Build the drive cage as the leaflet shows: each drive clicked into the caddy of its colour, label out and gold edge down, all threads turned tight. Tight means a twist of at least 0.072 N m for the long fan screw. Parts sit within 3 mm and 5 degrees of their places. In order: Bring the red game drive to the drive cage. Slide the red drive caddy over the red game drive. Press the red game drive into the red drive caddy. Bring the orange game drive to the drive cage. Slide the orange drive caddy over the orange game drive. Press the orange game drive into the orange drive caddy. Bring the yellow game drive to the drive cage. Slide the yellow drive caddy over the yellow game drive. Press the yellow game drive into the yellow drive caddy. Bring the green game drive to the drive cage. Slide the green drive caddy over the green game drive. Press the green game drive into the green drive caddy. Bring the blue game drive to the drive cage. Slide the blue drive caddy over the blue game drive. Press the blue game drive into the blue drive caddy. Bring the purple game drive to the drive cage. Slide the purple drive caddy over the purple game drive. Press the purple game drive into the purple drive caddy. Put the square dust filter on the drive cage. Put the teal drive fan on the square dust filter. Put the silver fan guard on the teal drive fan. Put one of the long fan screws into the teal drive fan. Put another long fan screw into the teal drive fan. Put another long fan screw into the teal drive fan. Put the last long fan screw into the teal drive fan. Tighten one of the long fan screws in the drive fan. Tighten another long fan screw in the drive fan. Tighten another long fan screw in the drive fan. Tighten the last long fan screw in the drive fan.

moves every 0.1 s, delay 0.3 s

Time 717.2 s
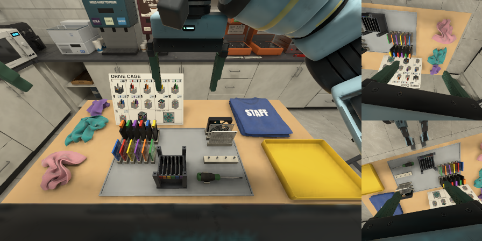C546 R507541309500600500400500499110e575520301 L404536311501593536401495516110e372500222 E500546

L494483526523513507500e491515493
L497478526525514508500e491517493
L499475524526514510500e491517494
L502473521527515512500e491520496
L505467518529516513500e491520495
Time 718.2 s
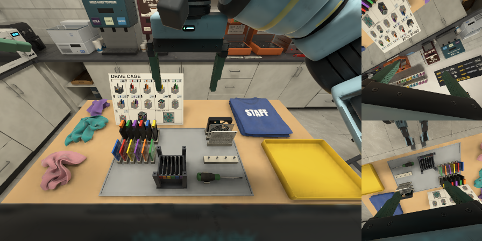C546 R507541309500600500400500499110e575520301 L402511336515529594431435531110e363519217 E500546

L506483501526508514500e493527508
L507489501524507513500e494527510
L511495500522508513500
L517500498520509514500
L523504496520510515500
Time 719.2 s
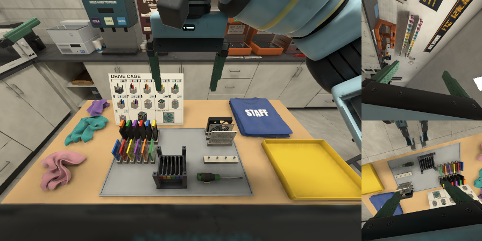C546 R507541309500600500400500499110e575520301 L418499335557466575485406469110e358544228 E500546

L549538485516517524500e505510525
L544541485514517524500e505505523
L542544483514517524500e506504524
L538549483513517525500e507504524
L533550482512517526500e508500523
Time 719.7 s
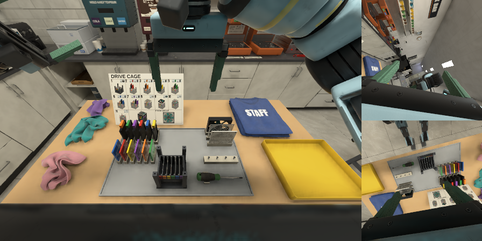C546 R507541309500600500400500499110e575520301 L445518328589480541510421439110e360550241 E500546

L527553484512517526500e508498523
L521554485511517526500e509497523
L515554487510516527500e509495522
L508551490510515527500e510492521
L501551492509515527500e510492520
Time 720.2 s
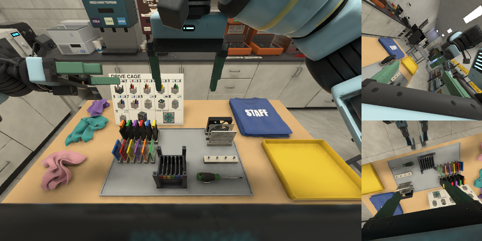C546 R507541309500600500400500499110e575520301 L462543320598516512519443420110e364551254 E500546

L495546494509514526500e510491518
L490544497508512526500e509490516
L486539501508511525500e509489515
L483534503507511524500e510489515
L480529504506510524500e509489514
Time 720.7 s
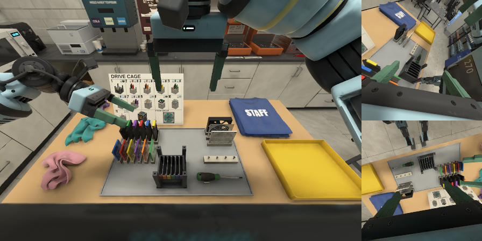C546 R507541309500600500400500499110e575520301 L464571316578562493517468407110e369546264 E500546

L478524506506508523500e508489512
L478519507506507521500e508490510
L479514508506506519500e507489508
L479512508505505517500e507490507
L480510507504505516500e507491507
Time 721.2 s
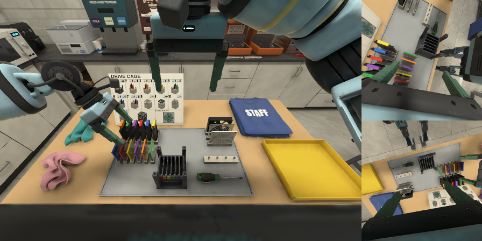C546 R507541309500600500400500499110e575519301 L453588317542590491510486401110e374540271 E500546

L482505508504504514500
L484504507503503512500
L486502506503502510500
L489501505503502508500
L492501503502501506500
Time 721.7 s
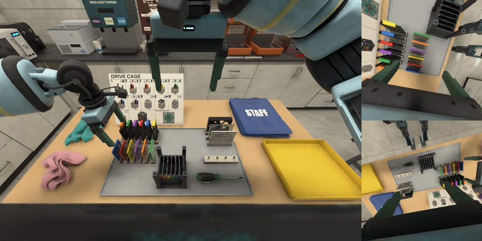C546 R507541309500600500400500499110e575520301 L443594322512599497503496400110e377536275 E500546

L496501502501501504500
L498500501
hold
hold
hold
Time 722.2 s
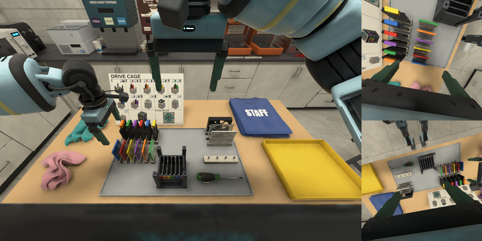C546 R507541309500600500400500499110e575520301 L438594323500600500500500400110e378535276 E500546

R502503500498502502478 L501507500500500500476
R504507499496504504500e513503499 L501517500e500503502
R506512499494507507500e523504498 L500529500e501508502
R508514499492510510500e530506496 L500537500e501514503
R509516499491511512500e533510495 L500539499e501516504
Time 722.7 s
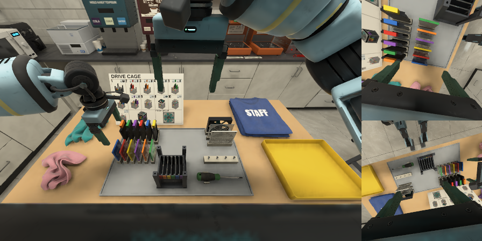C546 R507543309497600497400498502090e578521301 L438598323500600500500500400093e378536276 E500546

R509517500491511512500e532517496 L501534499e501514503
R509517500490511511500 L501524500e501509502
R509516499490511511500 L500514500
R509516499491511511500 L500507500
R509515500491511511500
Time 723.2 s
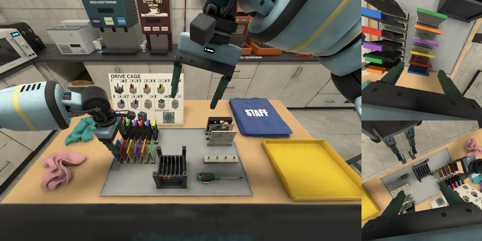C546 R512552309475596484405480524088e594528299 L438616324500600500501500400086e379543278 E500546

R509516500491511511500e526531491
R509516501491511511500
R509516501490511512500
R509515500490511512500
R509515501491511511500
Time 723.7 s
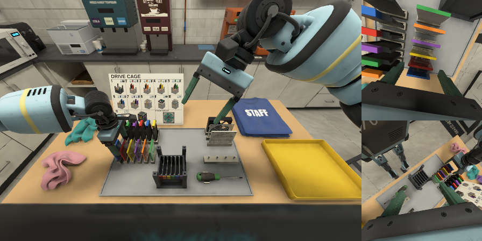C546 R517561308452584476419467548088e609544295 L438618323500600500501500400086e379544278 E500546

R509515502491511511500
R509515501491511511500
R510515502491511511500
R510515502491511511500
R510515502491511511500
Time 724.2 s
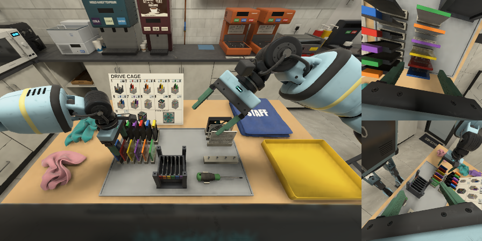C546 R522569309430566475439462570088e623557284 L438618323500600500501500400086e379544278 E500546

R510515502491511511500
R510515503491511511500
R510515503491511512500
R511515502491511512500
R511515503491511511500
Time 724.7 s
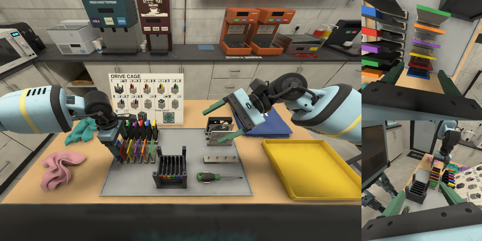C546 R527577310413546482464466587088e633566270 L438618323500600500501500400086e379544278 E500546

R511515504491511511500
R511515503491510510500
R510512502492509509500
R506509502495506507500
R504506501497504504500
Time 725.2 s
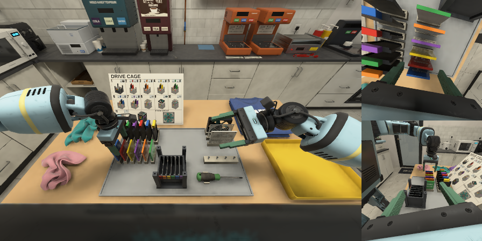C546 R533586311403524495490478597088e638573257 L438618323500600500501500400086e379544278 E500546

hold
hold
hold
L499508501500499500500
L498516501
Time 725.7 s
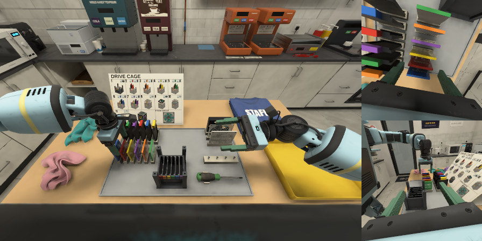C546 R535588312402517501498483598088e640575253 L438618323500600500501500400086e379544278 E500546

L498518501500499500500
L499514502
L499508501
hold
L500500500
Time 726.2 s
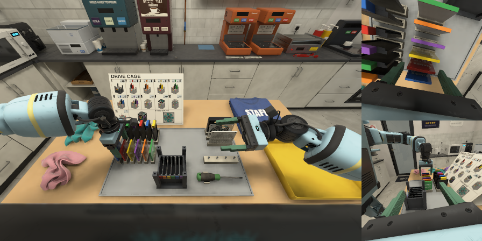C546 R535588312402518501498483598088e640575253 L437624324500600500502500400086e380547279 E500546

L500500500500500500474
R500500501
hold
hold
hold
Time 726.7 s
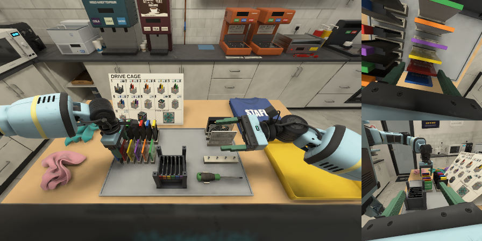C546 R535588312402518501498483598088e640575253 L437625324500600500502500400070e380547279 E500546

hold
R490500499 L500491500
R480501499 L500480500
R473501500e490505516 L500466501
R469501500e488506519 L500456500
R467501500e486507520 L500450500
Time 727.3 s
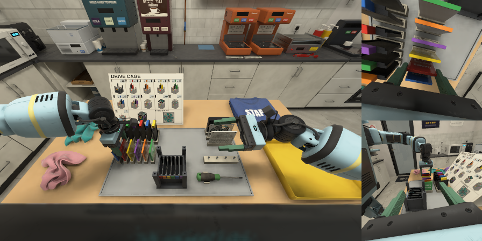C546 R531588312402518501498483598088e638576255 L437621324500600500502500400069e379546278 E500546

R468502500e485507520 L500450500
R474501500e488504516 L502451500
R482502499e492502511 L506456499500500500500
R492500500 L518467496501500499500
R498500500 L531479493502500498500
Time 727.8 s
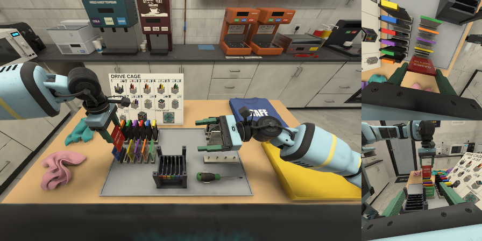C546 R514589311402517501497483598088e631579266 L438594324500600500502500400069e378535275 E500546

L541490491503500497500e517489514
L548496490504500496500e520490517
L550499489504500496500e523493519
L551500488504500496500e526494520
L551497489504501496500e529494520
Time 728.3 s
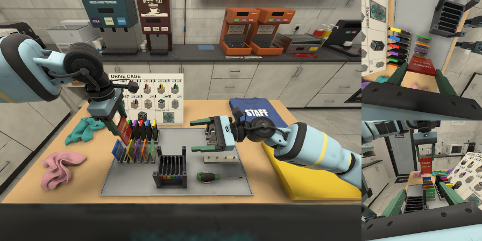C546 R512589311402517501498483598088e629579267 L456584320504600505502505400069e385528281 E500546

L550499489504501496500e531494519
L550499489504500495500e533493518
L550498489504500495500
L546499489503501496500
L540497491503501497500
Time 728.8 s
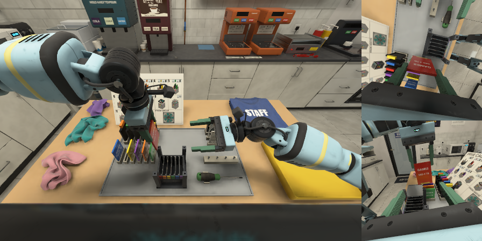C546 R512589311402517501498483598088e629579267 L484583314512599513502512401069e402524292 E500546

L529499494502500498500
L517500496502500498500
L507500498
hold
hold
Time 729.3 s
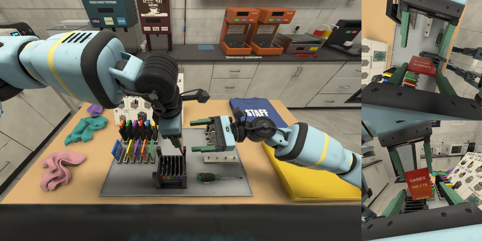C546 R512589311402517501498483598088e629579267 L503582310517597517502517401069e417523298 E500546

hold
hold
R496502498
R491504496
R489506495
R488506495
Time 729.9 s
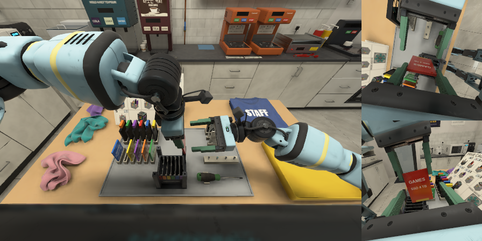C546 R511589311402518501498483598088e629580267 L504582310517597517502517402069e418523298 E500546

R489504497
R491503499
R495502500
hold
hold
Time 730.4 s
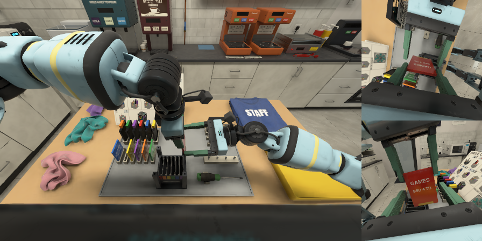C546 R505592309402517501498483598088e626581270 L504582310517597517502517402069e418523298 E500546

R500500500500500500472
hold
hold
hold
hold
hold
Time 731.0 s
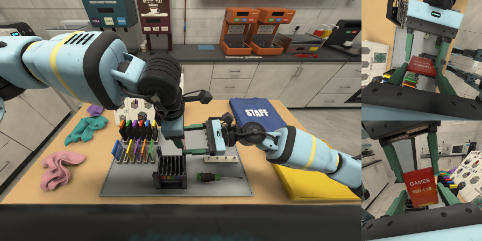C546 R505592309402517501498483598070e626581270 L504582310517597517502517402069e418523298 E500546

L500500500500500500515
hold
hold
hold
L495499500
L485498499
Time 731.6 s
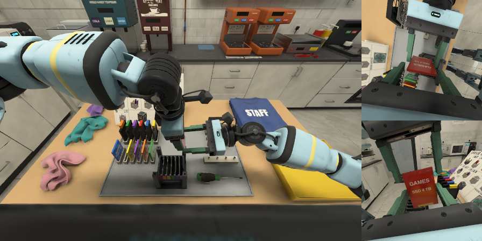C546 R505592309402517501498483598069e626581270 L504582310517597517502517402084e418523298 E500546

L474500505499500501500
L465505515498500502500e471505490
L462511525497500503500e472509490
L464516533496500503500e479513493
L466519537495500504474
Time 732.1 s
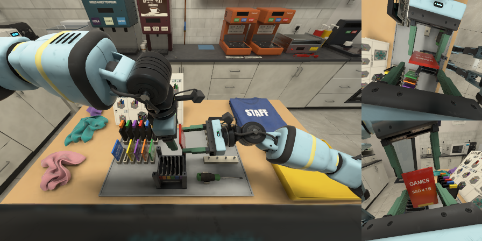C546 R505592309402517501498483598069e626581270 L495582311516597516502516401084e408524295 E500546

L467520537496500505500
L467519538496500505500
L466520538496500505500
L466520538496499504500
L466520538496499504500
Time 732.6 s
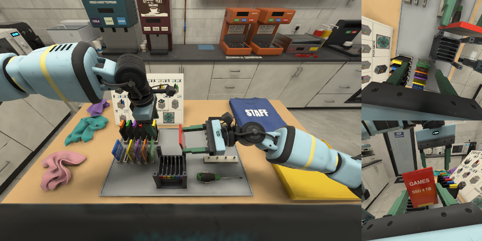C546 R505592309402517501498483598069e626581270 L475592330509599509501509400058e400532293 E500546

L471521533497500504500
L477524526498500504500
L486523517
L494519508500500501500
L498511502
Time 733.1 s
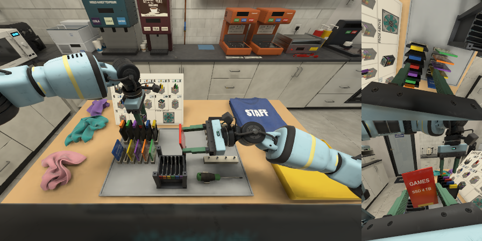C546 R505592309402518501498483598069e626581270 L457604350502600501501501400058e403540296 E500546

L500505500
hold
hold
hold
hold
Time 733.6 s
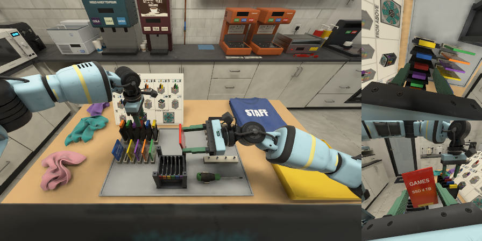C546 R505592309402517501498483598069e626581271 L454611353500600500501500400058e404543296 E500546

L500508500
L501515500500500499500
L501518500
L500515501501500499500e500504500
L500508500
hold
L500500500
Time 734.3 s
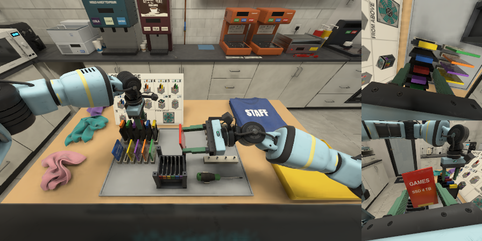C546 R505592309402517501498483598069e626581270 L454617353501600500501500400058e404546297 E500546

L500500500500500500472
hold
L500500500
hold
hold
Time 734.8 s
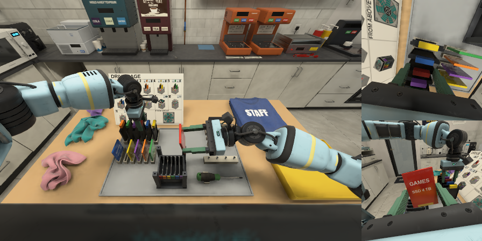C546 R505592309402517501498483598069e626581271 L454618353501600501501501400046e404546297 E500546

hold
L500490500
L500478500
L500462501
L499452500
L499446500
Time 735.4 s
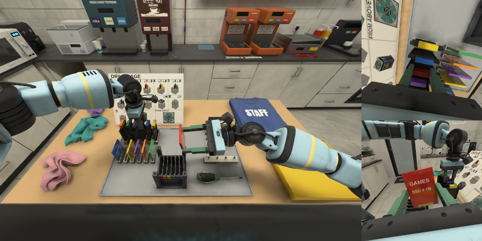C546 R505592309402517501498483598069e626581270 L454615353501600501501501400039e403543296 E500546

L500447499
L503451496
L507458490500499499500e500477495
L515474478502500498500
L523490465504500497500
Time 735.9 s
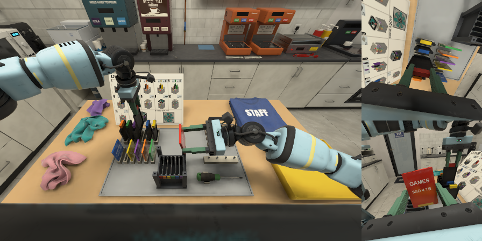C546 R505592309402517501498483598069e626581271 L454588353502600501501501400039e402531294 E500546

L527499458505500495500
L529501455505500495500
L529503454504500495500
L530503455504501495500
L531502456504500495500e502493499
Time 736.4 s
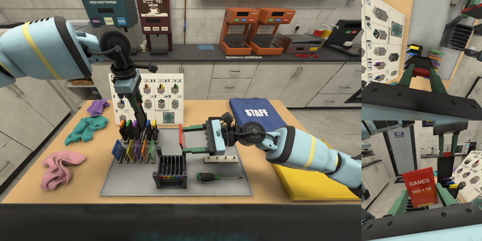C546 R505592309402517501498483598069e626582271 L466579336507599508502508400039e397526290 E500546

L532501459504500495500e509491503
L533499469503500496500e518492508
L533499480502500498500e524493512
L528496490e522491509
L518498497
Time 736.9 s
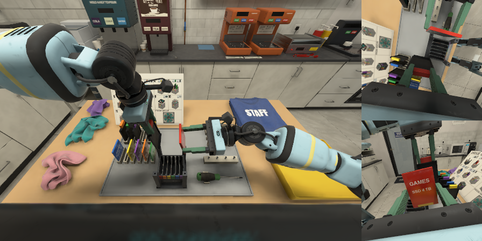C546 R505592309402517501498483598069e626582271 L483580313516597516502516401039e400523291 E500546

L508498500
hold
L500500500
hold
hold
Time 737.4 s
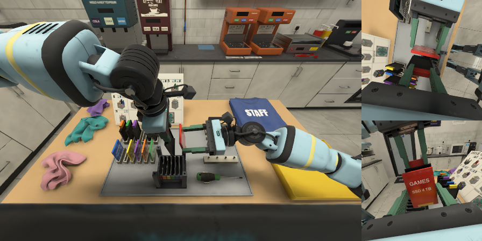C546 R505592309402517501498483598069e626582271 L494579309517597517503517402039e408520294 E500546

hold
hold
L508498500500501499500
L516496499501501499500
L517496499
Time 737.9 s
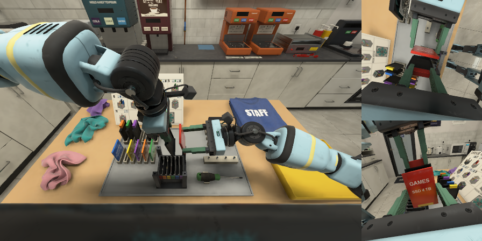C546 R505592309402517501498483598069e626581271 L494579309517597517503517402039e408520294 E500546

L514497500501501499500
L510498500
L508499500
L507499499
L506499500
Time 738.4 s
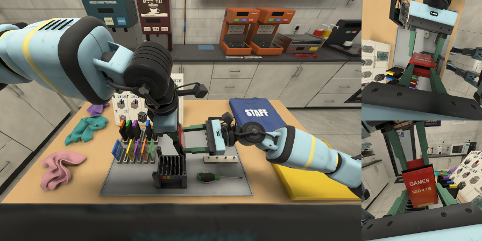C546 R505592309402517501498483598069e626581271 L502577309519597518501518402039e415519296 E500546

L504499500
hold
hold
hold
hold
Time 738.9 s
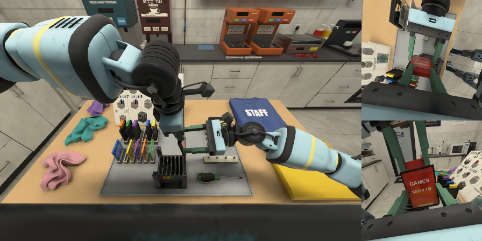C546 R505592309402517501498483598069e626581270 L504577309518597518501519402039e417519297 E500546

R500500500500500500531
hold
hold
hold
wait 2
R499500499 L500499500499496500500
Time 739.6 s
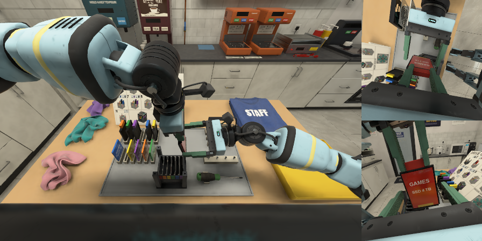C546 R505592309402517501498483598100e626581270 L504577309519597518501518402039e417519297 E500546

R497501497 L500499500498489498500
R496501496 L500500500496478496500
R496501496 L499500500494466494500e500495498
R497501497 L500500500493458492500
L500500500492456492500
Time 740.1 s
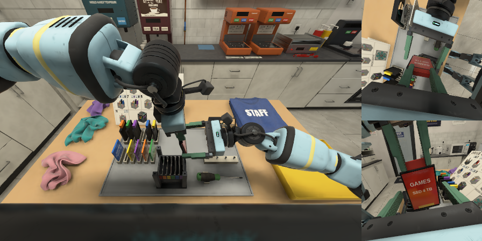C546 R504592308402517501498483598100e626582271 L504577309518597518520514403039e417519297 E500546

L500500500492456492500e501494498
L500499500492456492500
L500499500492457492500
L500500500493461493500
L500500500495469494500e501494498
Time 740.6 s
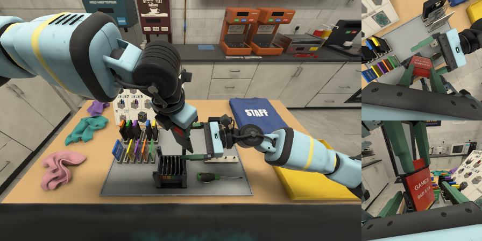C546 R503593307402517501498483598100e625582271 L504577309518597518586494449039e418516296 E500546

L500500500497480496500
R499500500500500500460 L499500500498489498500
R498499500500500500460 L500499500
R498500500500500500460
R499500500500500500460
